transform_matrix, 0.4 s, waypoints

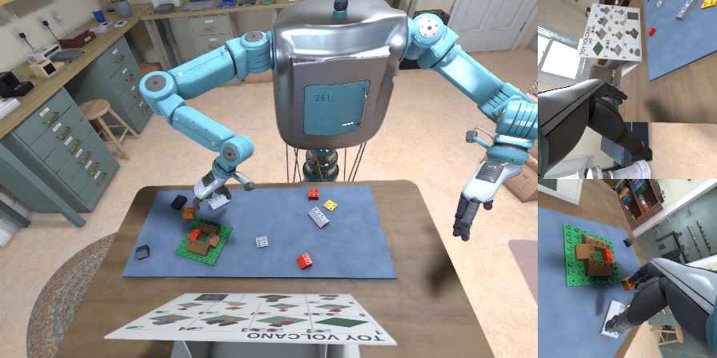R 396 -404 67, -21 -9 -97, 35 -94 1, 58, tips 15 -3 125, 15 96 125, 7 44 74. L 560 241 156, 28 20 -94, -57 82 0, 96, tips 15 12 123, 21 -106 124, 4 -106 125. Base. Camera 884 -181 685, -68 -6 -73, 1 100 -9
right matrix: 0.913 0.352 -0.207 0.396 0.341 -0.936 -0.086 -0.404 -0.224 0.008 -0.975 0.067; gripper: 0.058; thumb: 0.015 -0.003 0.125; index: 0.015 0.096 0.125; middle: 0.007 0.044 0.074
left matrix: -0.769 -0.573 0.283 0.560 -0.538 0.820 0.198 0.241 -0.345 0.000 -0.939 0.156; gripper: 0.096; thumb: 0.015 0.012 0.123; index: 0.021 -0.106 0.124; middle: 0.004 -0.106 0.125
base: 0.000 0.000 0.000

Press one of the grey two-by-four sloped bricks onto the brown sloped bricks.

right matrix: 0.812 0.531 -0.244 0.358 0.507 -0.848 -0.157 -0.394 -0.290 0.003 -0.957 0.061; gripper: 0.059; thumb: 0.015 -0.003 0.124; index: 0.014 0.097 0.125
left matrix: -0.769 -0.573 0.283 0.561 -0.538 0.819 0.198 0.241 -0.346 0.000 -0.938 0.156
base: 0.000 -0.001 0.000
